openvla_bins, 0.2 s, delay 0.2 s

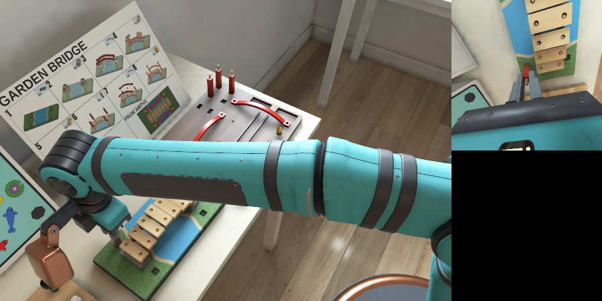R -229 159 768, 0 62 79, 82 45 -35, 11. Camera 786, -1 -62 -79

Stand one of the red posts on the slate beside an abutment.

128 128 128 128 128 128 0
